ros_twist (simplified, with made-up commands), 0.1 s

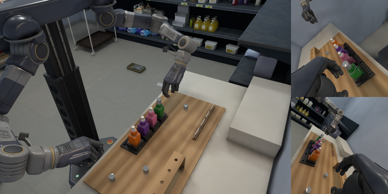R 464 -347 231, 12 32 -94, 32 88 34, 36, tips 15 22 124, 24 72 125, 6 72 125, -10 40 66, -22 40 59. L 481 163 164, -1 0 -100, 7 100 0, 37, tips 15 -21 124, 24 -73 125, 7 -73 125, -10 -41 65, -22 -39 59. Base. Camera 859 -578 803, -45 63 -63, 84 55 -5

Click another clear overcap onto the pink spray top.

right_twist: {linear: {x: 0.002, y: 0.004, z: 0.001}, angular: {x: 0.00, y: 0.00, z: 0.00}}
right_gripper: {position: 0.035}
right_thumb: {thumb_x: 0.000, thumb_y: 0.000, thumb_z: 0.000}
right_index: {index_x: 0.000, index_y: 0.000, index_z: 0.000}
right_middle: {middle_x: 0.000, middle_y: 0.000, middle_z: 0.000}
right_ring: {ring_x: 0.000, ring_y: 0.000, ring_z: 0.000}
right_little: {little_x: 0.000, little_y: 0.000, little_z: 0.000}
left_twist: {linear: {x: 0.106, y: 0.172, z: -0.162}, angular: {x: -0.02, y: -0.03, z: 0.65}}
left_gripper: {position: 0.037}
left_thumb: {thumb_x: 0.000, thumb_y: 0.000, thumb_z: 0.000}
left_index: {index_x: 0.000, index_y: 0.000, index_z: 0.000}
left_middle: {middle_x: 0.000, middle_y: 0.000, middle_z: 0.000}
left_ring: {ring_x: 0.000, ring_y: 0.000, ring_z: 0.000}
left_little: {little_x: 0.000, little_y: 0.000, little_z: 0.000}
cmd_vel: {linear: {x: 0.000, y: 0.000}, angular: {z: 0.00}}
